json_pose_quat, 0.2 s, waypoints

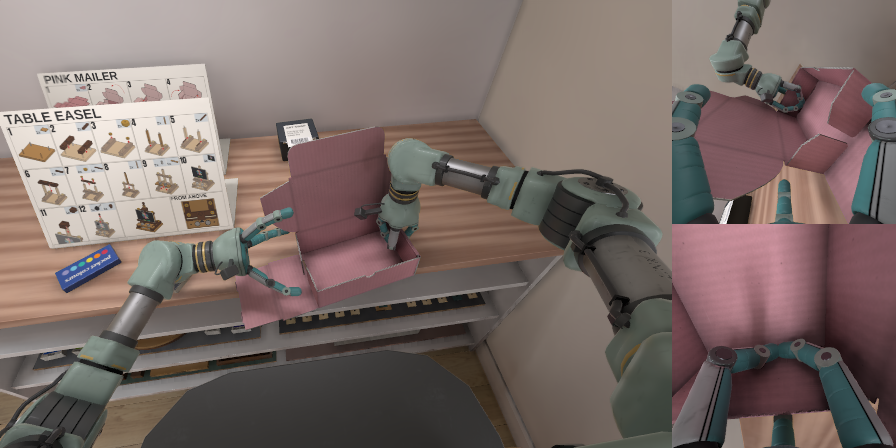R 556 -215 800, -1 -1 -100, 91 -42 0, 6, tips 0 -14 141, 7 -4 142, -11 4 144. L 504 24 893, 9 -99 -6, -87 -5 -49, 142, tips 0 94 139, 79 -45 141, -82 -47 139. Base. Head -8 49. Camera 104 -11 1404, 65 -9 -75, -14 -99 0
{"right": {"position": [0.556, -0.215, 0.800], "rotation": [0.001, 0.843, 0.539, -0.004], "gripper": 0.006, "thumb": [0.000, -0.014, 0.141], "index": [0.007, -0.004, 0.142], "middle": [-0.011, 0.004, 0.144]}, "left": {"position": [0.504, 0.024, 0.893], "rotation": [0.318, 0.395, -0.611, 0.608], "gripper": 0.142, "thumb": [0.000, 0.094, 0.139], "index": [0.079, -0.045, 0.141], "middle": [-0.082, -0.047, 0.139]}, "base": [0.000, 0.000, 0.000], "head": [-0.139, 0.849]}

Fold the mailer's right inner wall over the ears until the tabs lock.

{"right": {"position": [0.556, -0.215, 0.801], "rotation": [0.000, 0.842, 0.539, -0.003], "gripper": 0.015, "thumb": [0.000, 0.001, 0.133], "index": [-0.021, -0.012, 0.119], "middle": [0.019, -0.011, 0.120]}, "left": {"position": [0.489, 0.028, 0.896], "rotation": [0.318, 0.394, -0.611, 0.609], "index": [0.081, -0.047, 0.140], "middle": [-0.082, -0.046, 0.139]}}
